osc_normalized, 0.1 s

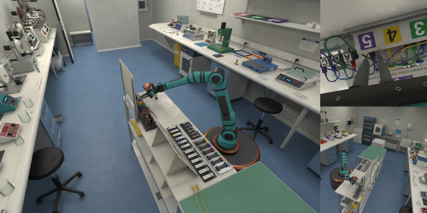R 797 -495 76, 95 7 -29, -7 100 1, 21. Camera 1104 882 981, -28 -76 -59, -94 35 -1

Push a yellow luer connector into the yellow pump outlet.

[-0.120, 0.056, 0.073, -0.013, 0.083, 0.019, 0.63]
